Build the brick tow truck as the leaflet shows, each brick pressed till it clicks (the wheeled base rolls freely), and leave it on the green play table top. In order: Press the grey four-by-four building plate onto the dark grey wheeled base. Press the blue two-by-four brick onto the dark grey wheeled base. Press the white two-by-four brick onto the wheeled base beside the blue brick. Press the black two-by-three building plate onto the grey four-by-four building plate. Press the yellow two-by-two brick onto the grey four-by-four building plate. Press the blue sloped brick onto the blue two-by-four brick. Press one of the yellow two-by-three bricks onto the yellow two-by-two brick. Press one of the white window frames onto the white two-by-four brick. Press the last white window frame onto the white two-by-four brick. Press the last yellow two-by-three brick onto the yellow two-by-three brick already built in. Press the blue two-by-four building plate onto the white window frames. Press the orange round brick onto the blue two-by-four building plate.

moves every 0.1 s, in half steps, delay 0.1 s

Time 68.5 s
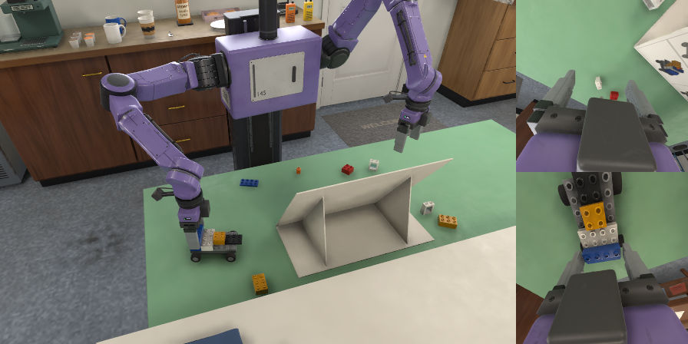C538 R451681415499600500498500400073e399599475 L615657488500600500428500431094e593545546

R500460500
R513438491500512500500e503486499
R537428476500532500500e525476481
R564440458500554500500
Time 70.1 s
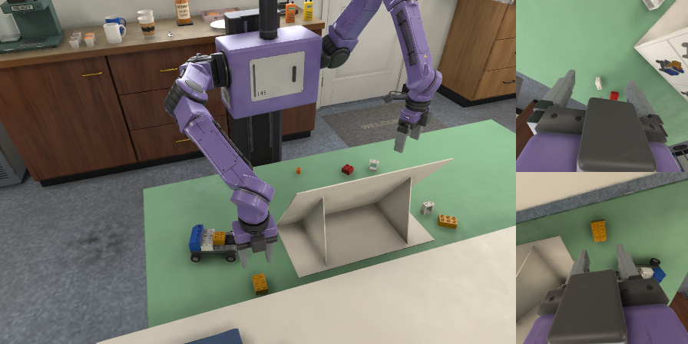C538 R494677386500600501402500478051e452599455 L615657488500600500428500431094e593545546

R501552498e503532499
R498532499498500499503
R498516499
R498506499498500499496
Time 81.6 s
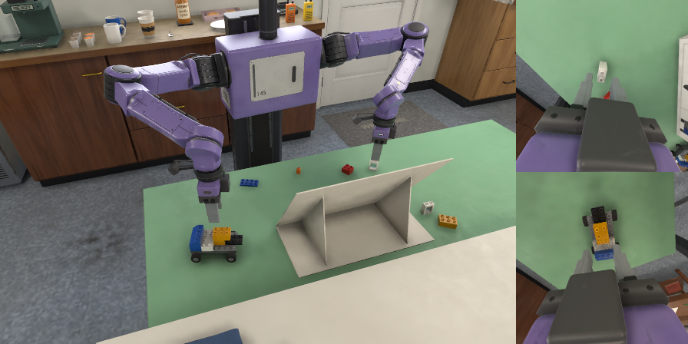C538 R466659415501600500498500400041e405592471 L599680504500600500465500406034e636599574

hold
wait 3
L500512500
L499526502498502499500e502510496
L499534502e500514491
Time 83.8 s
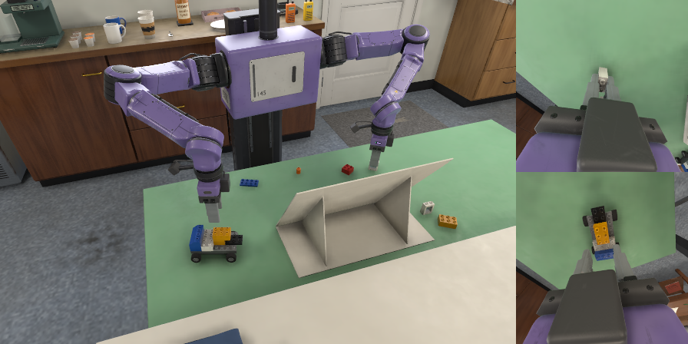C538 R467659415500600500498500400041e405592471 L599686504500600500464500407015e637601573

L499404502
L500392500
L499392502502500501500
L500410500
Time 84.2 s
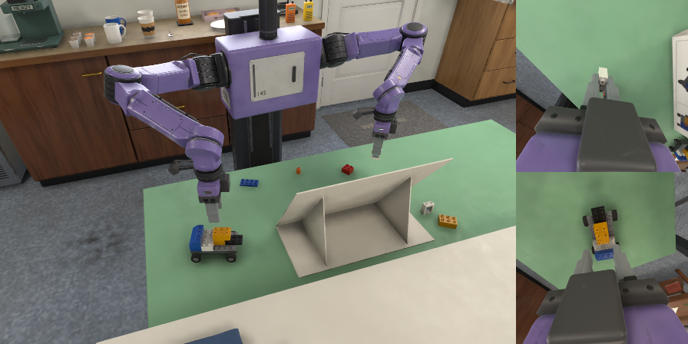C538 R466659415501600500498500400041e405592471 L598668504500600499465499407015e636599578

L500432500
L500460500
hold
hold
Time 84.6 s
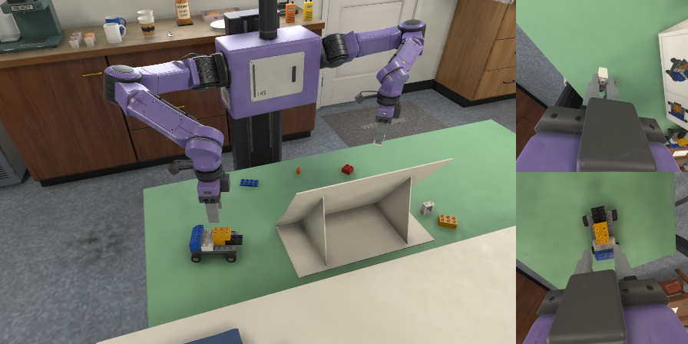C538 R466659415500600500498500400041e405592471 L598659504500600500465500407015e636597579

hold
hold
B500500497
B501500487
B502500473
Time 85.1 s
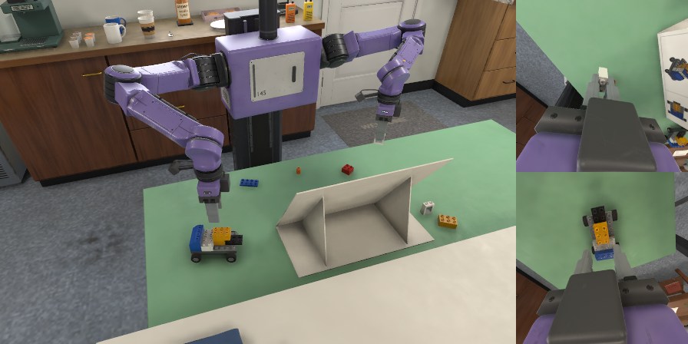C538 R465659415500600500497500400041e404592472 L598659503500600500463500407015e636597577

R496500498 B503500459
B504500448
R496500500 L496498498 B505500438
B505500431
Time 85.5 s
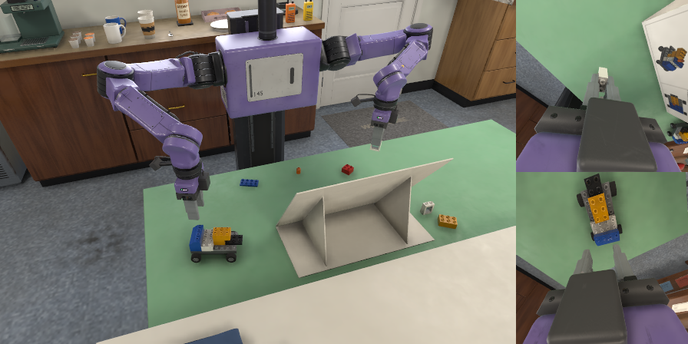C538 R443659420500600500482500402041e392592486 L588659488500600500450500413015e637597556

B505500426
B506500424
R499500502 L500500500 B506500425
R499500502 B506500429
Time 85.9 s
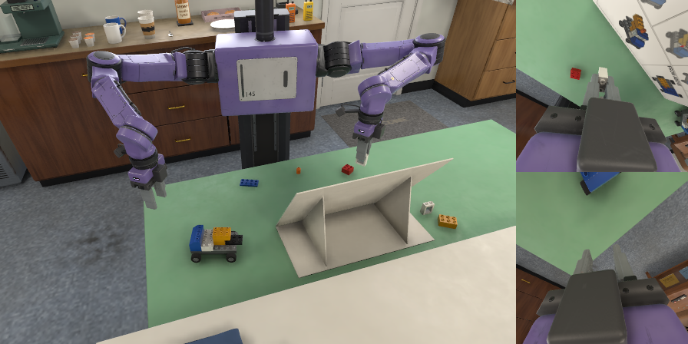C538 R417659432500600500463500407041e378592510 L572659470500600500434500425015e632597523

B505500435
B504500444
R502498501 B503500455
R503498499 B503500469
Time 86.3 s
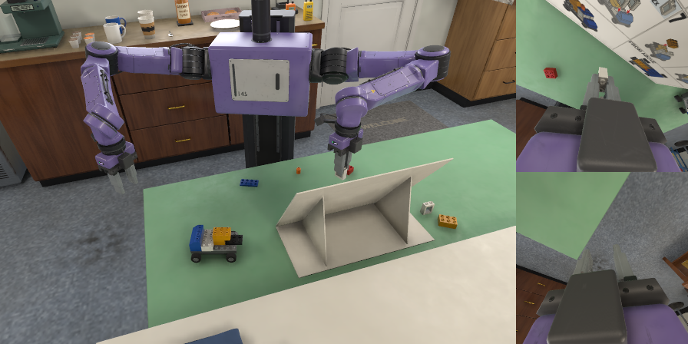C538 R394659448501600500447500415041e370592530 L554659457500600500422500438015e623597500

L502500501 B502500483
R504500497
R504500497 L504500502
hold
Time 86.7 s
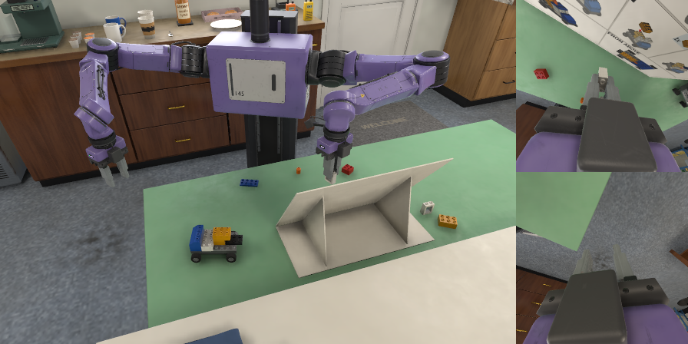C538 R390659452500600500443500418041e370592533 L549659454500600500419500442015e621597496

hold
hold
hold
hold
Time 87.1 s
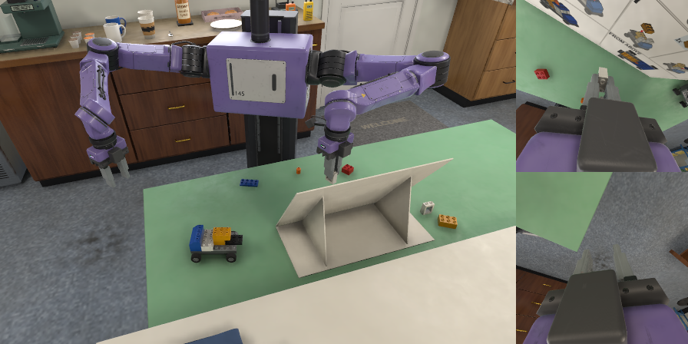C538 R390659452500600500443500418041e370592533 L549659454500600500419500441015e622597496

L477498493500516500500
L451498482500536500500
L413496467500560500500
L387496458500580500500e408438399
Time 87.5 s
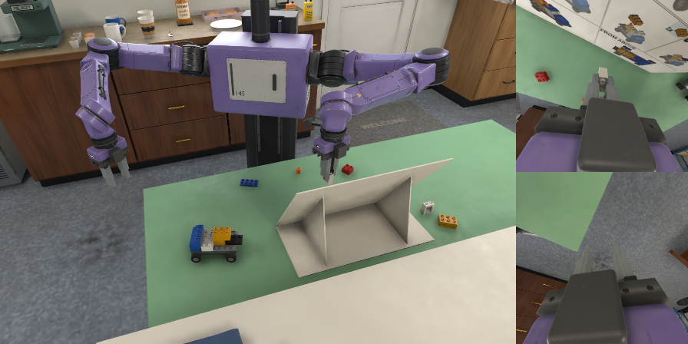C538 R390659452500600500443500418041e370592533 L540659451501600500408501461015e616591489

L366496450499592502500e386448393
L358498448499598502500e379468398
L355496449498602504500e375488407
L355496449498602504500e374504418
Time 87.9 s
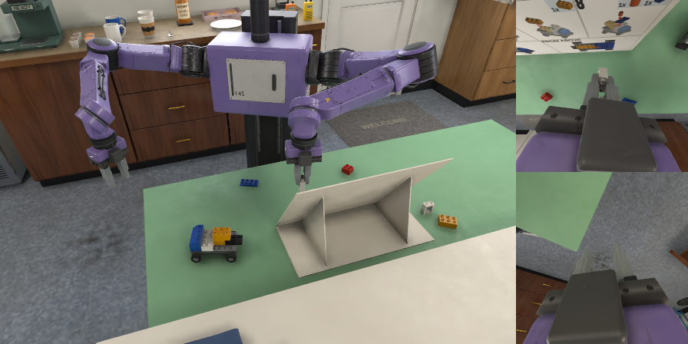C538 R390659452500600500443500418041e370592533 L520658443501600500400501509015e596584472

L353496450500602504500e373516428
L354496448501602503500e370526438
L354496448499602502500e366532450
L355496449499600502500e365540461
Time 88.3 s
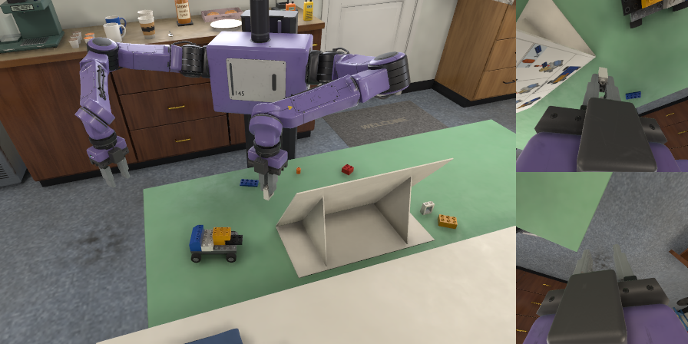C538 R390659452500600500443500418041e370592533 L493658433501600501428500569015e574587460

L362498450498598504500e366544472
L369496453498594504500e371548484
L380498457498586504500e375546495
L392500461497576501500e380542506
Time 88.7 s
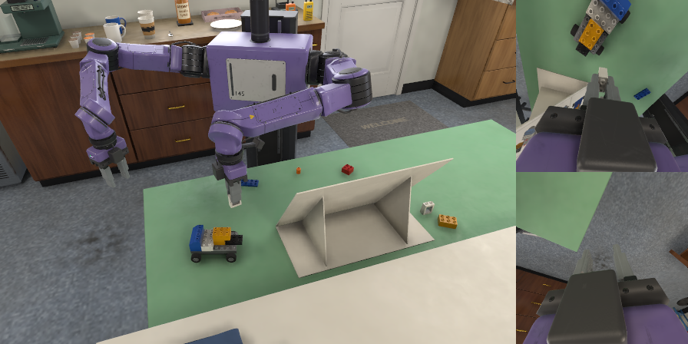C538 R390659452500600500443500418041e370592533 L471657426500600501473499596015e551594457

L412512466497562501500
L430526474497550501500
L455538482497534501500
L476542490
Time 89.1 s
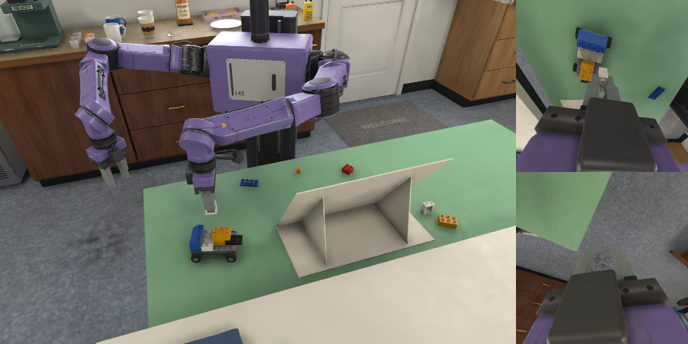C538 R390659452500600500443500418041e370592533 L460661422500600501500499600015e535601459

L491536495
L499526497
L501514498
hold
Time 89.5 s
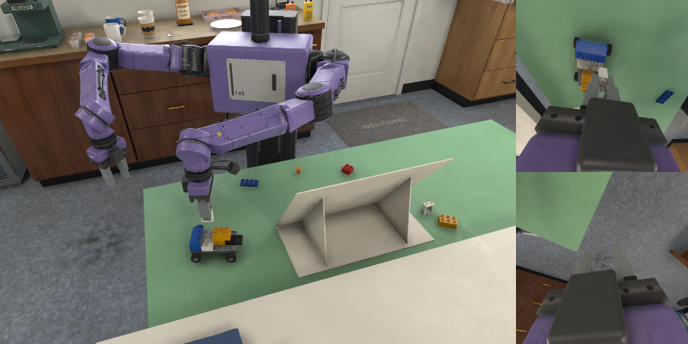C538 R390659452500600500443500418041e370592533 L459666421500600500502500600015e533603460

L500502500
hold
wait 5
L504510497502500501500
L505522496
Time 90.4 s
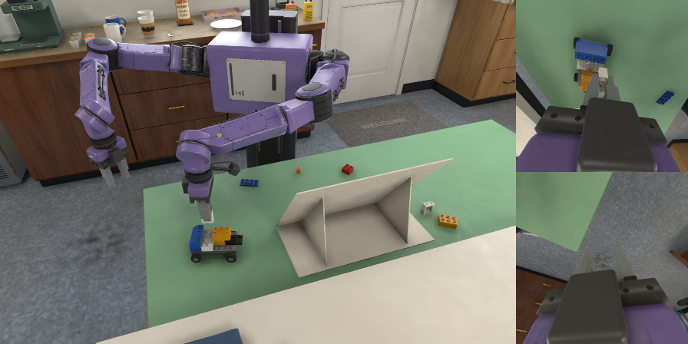C538 R390659452500600500443500418041e370592533 L459666421500600500502500600015e533604460

L505530496
L502532496e501524498
L499526497
L497522496
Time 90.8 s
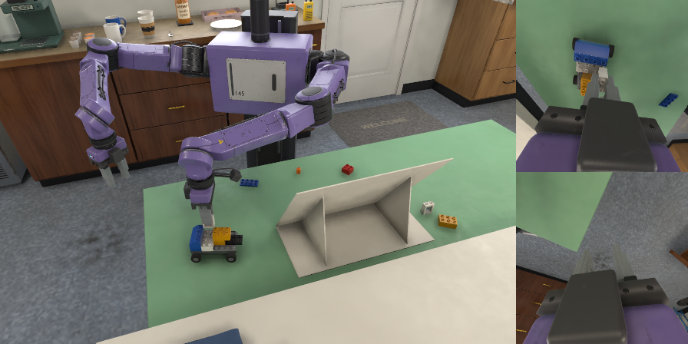C538 R390659452500600500443500418041e370592533 L459672420500600501502499600015e533607460

L497514496499500502500
L498512499
L500510500
L500510500
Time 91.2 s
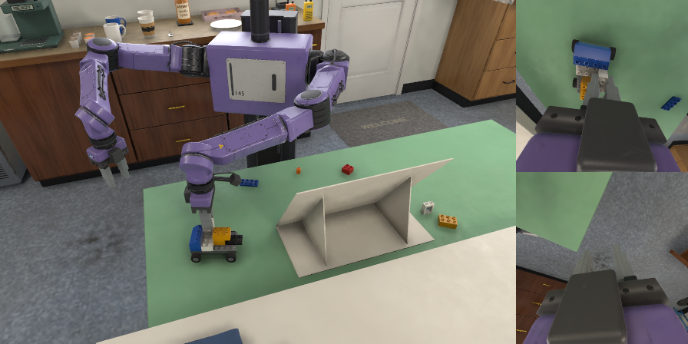C538 R390659452500600500443500418041e370592533 L459674420499600500502500600015e533608460

L500512500
L500514500
L500518500503500499500
L502522501
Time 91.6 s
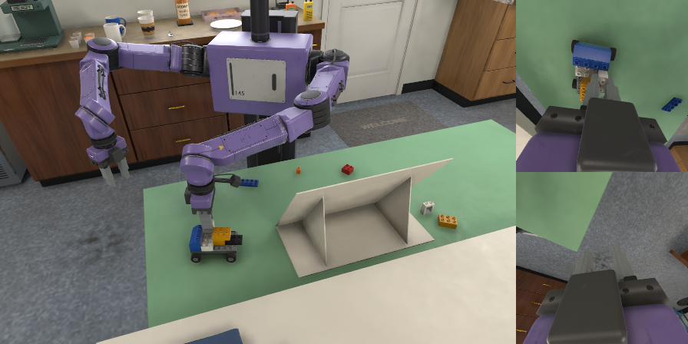C538 R390659452500600499443500418041e370591533 L459674420499600500502500600015e532609460

L500524500
hold
L499518502
L501512503500500500500
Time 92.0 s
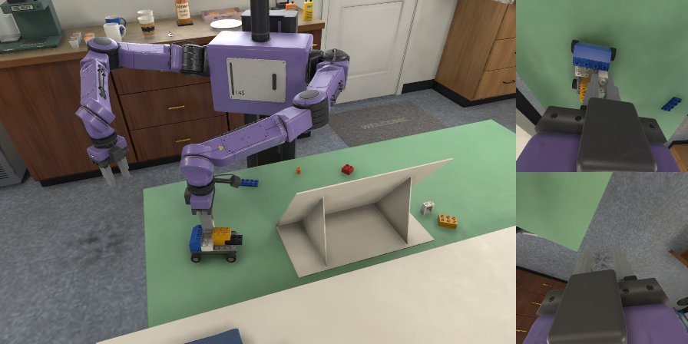C538 R390659452500600499443500418041e370591533 L459674420499600501502499600015e532609460

hold
L502510501
hold
hold
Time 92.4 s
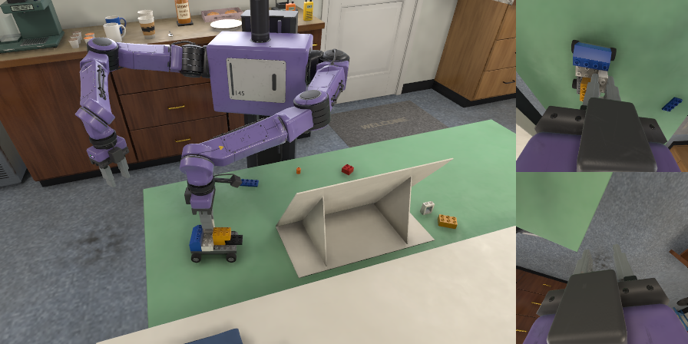C538 R390659452500600500443500418041e370592533 L459674420499600500502500600015e532609460

hold
L499504502
L499500502
L499494502
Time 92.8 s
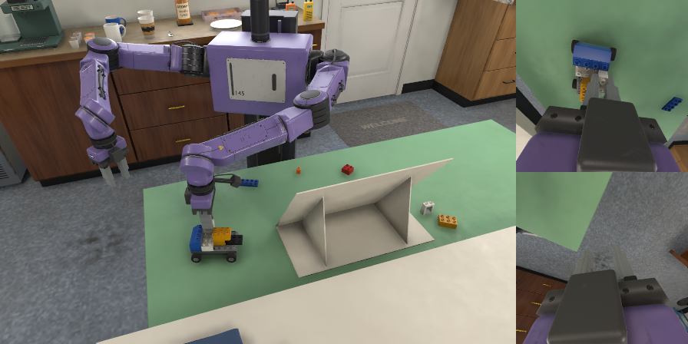C538 R390659452500600500443500418041e370592533 L459674420499600501502499600015e532608460

L499488502
hold
hold
hold
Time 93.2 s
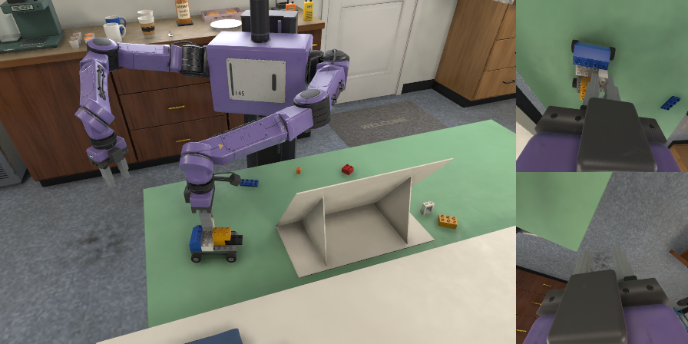C538 R390659452500600500443500418041e370591533 L459673420499600501502499600015e532608460

hold
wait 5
L502502501497500501500
L502506501496500500500
L503508499496500500500
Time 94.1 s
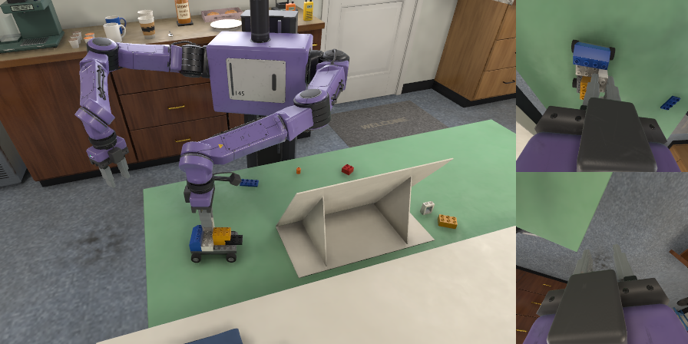C538 R390659452500600500443500418041e370591533 L459673420499600500502500600015e533607460

L501510498
L501512498
L500514500
L501516498
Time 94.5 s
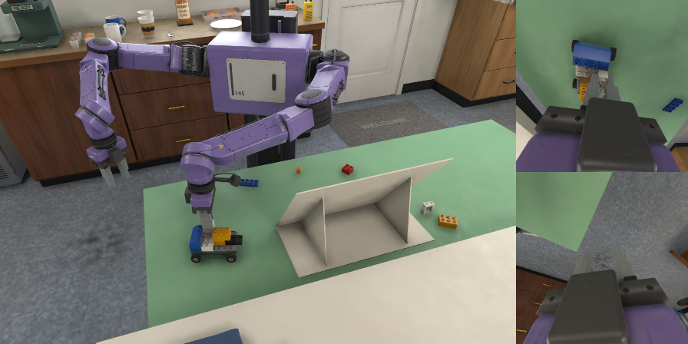C538 R390659452500600500443500418041e370591533 L459675420499600499502501600015e533608460

L501518498
L501516498
hold
L501508498
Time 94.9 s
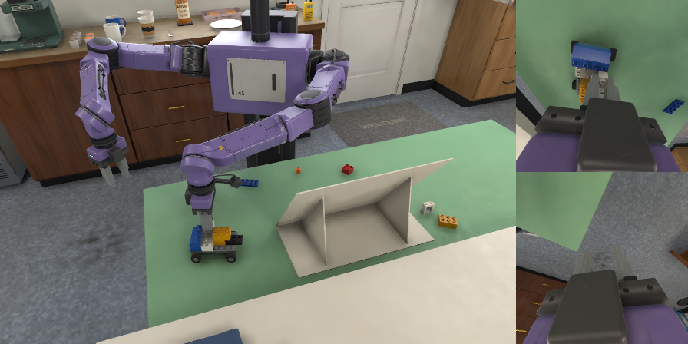C538 R390659452500600499443500418041e370591533 L459675420499600499502501600015e533608460

L501502498
hold
hold
hold
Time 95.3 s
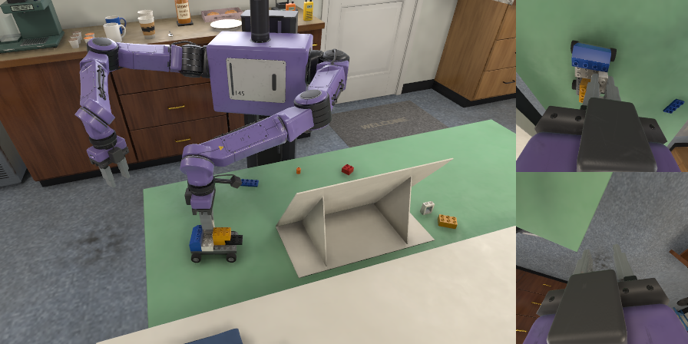C538 R390659452500600500443500418041e370592533 L459675420499600499502501600015e533608460

hold
hold
L500502500
L500502500498500499514
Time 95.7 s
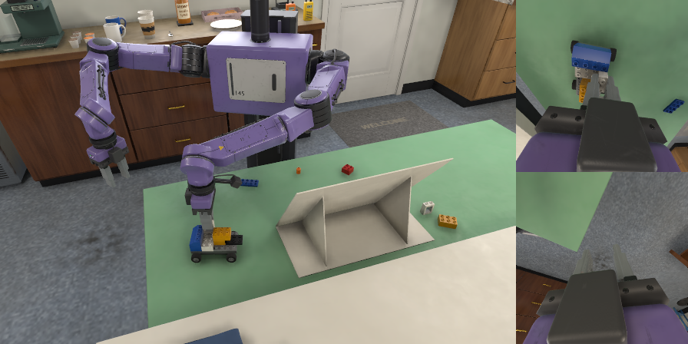C538 R390659452500600500443500418041e370591533 L459675420499600499502501600015e533608460

L500502500500500500510
L500500500
hold
L502486501e507498499
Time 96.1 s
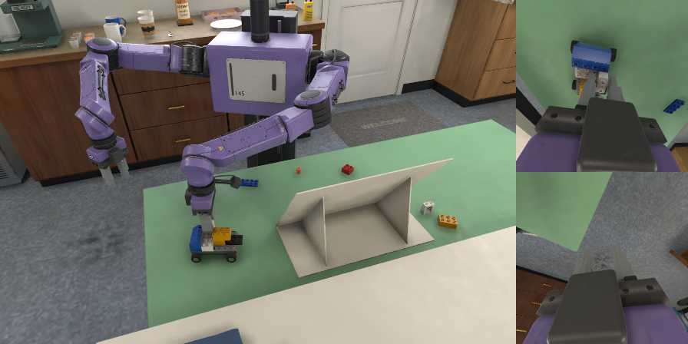C538 R390659452500600500443500418041e370592533 L459676420499600499502501600025e533608460

L502460501e510488498
L521438504499500502500
L557428516498498504500
L600438528498496504500
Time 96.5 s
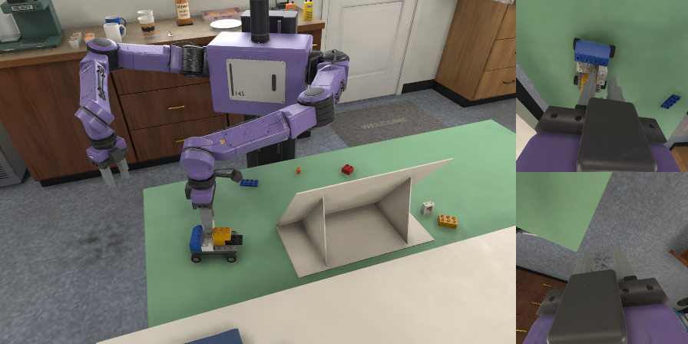C538 R390659452501600500443500418041e370592533 L462667421498600498501502600025e539604458

L633460538500494504500e666464486
L651480543500494504500e677480500
L658492547501494507500e678492516
L658496547502494505500e673498534
